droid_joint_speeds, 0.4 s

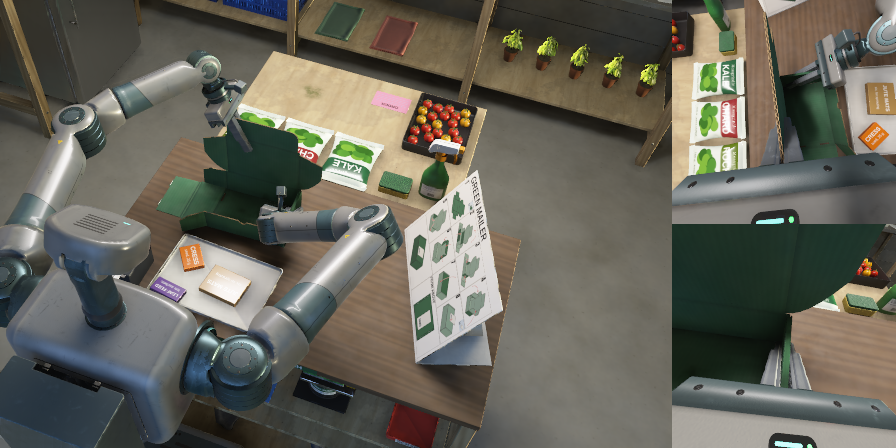R joints 90 21 -126 101 22 -62 114, 748 -97 23, 78 3 -63, 4 -100 0, 9. L joints 91 18 -84 55 107 -80 -52, 775 59 199, 1 -43 -90, -100 -4 1, 2. Torso joints 721. Base. Camera -430 -503 1529, 61 15 -78, 32 -95 7

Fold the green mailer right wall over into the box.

[0.00, 0.00, 0.00, 0.00, 0.00, 0.00, 0.00, 0.95, 0.00, 0.00, 0.00, 0.00, 0.00, 0.00, 0.00, 1.00, 0.000, 0.000, 0.000, 0.000]
